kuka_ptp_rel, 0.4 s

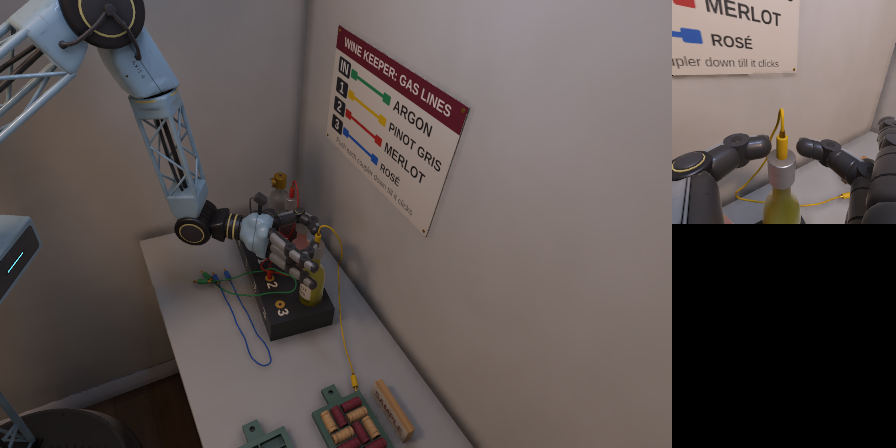R joints -46 52 -8 121 -134 79 -88, 737 308 279, 100 -7 -3, -7 -100 -4, 28, tips 0 -26 158, 30 116 164, 0 24 160, -30 112 168. Torso joints 601. Base. Camera 677 -432 942, 10 76 -64, 99 -3 12

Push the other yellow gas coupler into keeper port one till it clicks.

PTP_REL {A1 -1.50, A2 -1.54, A3 0.86, A4 2.58, A5 2.81, A6 0.86, A7 -0.08}
GRIP(25.4)
SET_index({index_x 0.0, index_y 1.8, index_z -2.4})
SET_ring({ring_x 0.0, ring_y 2.8, ring_z -2.6})
